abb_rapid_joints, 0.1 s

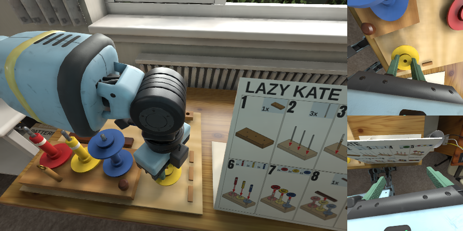R joints 49 115 28 110 -48 115 -147, 320 -418 342, 0 0 -100, 0 -100 0, 110. L joints 143 15 -100 115 102 -78 149, 397 6 65, 0 0 -100, 78 -63 0, 31. Torso joints 246. Base. Head -3 46. Camera 242 -4 406, 69 -3 -72, -5 -100 0
T_ROB_R: MoveAbsJ [49.3,115.4,28.1,109.8,-48.4,115.5,-146.7], vmax, fine, tool0;
T_ROB_R: g_MoveTo 110.0;
T_ROB_L: MoveAbsJ [143.1,14.9,-100.1,115.4,102.0,-78.1,148.6], vmax, fine, tool0;
T_ROB_L: g_MoveTo 30.8;
Set_torso [246.1];
Set_base [0.0,0.0,0.0];
Set_head [-2.8,46.3];

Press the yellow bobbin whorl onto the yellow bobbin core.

T_ROB_R: MoveAbsJ [49.3,115.3,27.9,110.0,-48.5,115.3,-146.6], vmax, fine, tool0;
T_ROB_L: MoveAbsJ [147.7,17.7,-96.6,114.9,108.3,-81.7,146.6], vmax, fine, tool0;
T_ROB_L: g_MoveTo 21.3;
Set_torso [247.8];
Set_base [0.0,0.1,0.0];
